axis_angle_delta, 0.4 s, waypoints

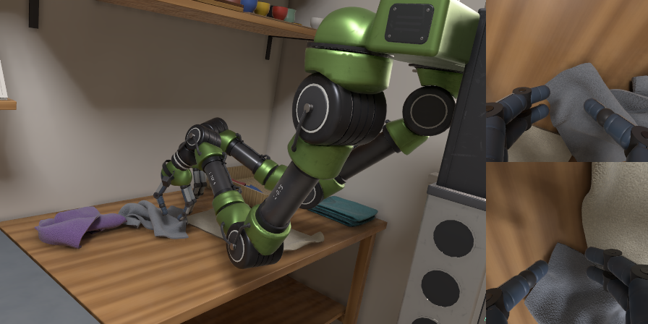R 733 -60 76, 4 1 -100, -100 8 -4, 40, tips 0 -29 146, 12 28 147, -12 28 147. L 613 104 74, -1 -2 -100, 91 41 -1, 37, tips 0 27 145, 12 -27 146, -12 -27 146. Base. Camera -288 884 533, 63 -74 -23, -73 -67 13

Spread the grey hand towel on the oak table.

right position: 1.3 3.0 -3.4; rotation: 0.16 0.26 0.95 8.5; gripper: 3.8; thumb: 0.0 0.0 0.0; index: 0.0 -0.1 0.0; middle: 0.0 -0.1 0.0
left position: 0.4 -1.3 -3.1; rotation: -0.13 0.01 0.99 14.3; gripper: 3.9; thumb: 0.0 0.1 0.0; index: 0.0 -0.1 0.0; middle: 0.0 -0.1 0.0
base: 0.0 0.0 0.0
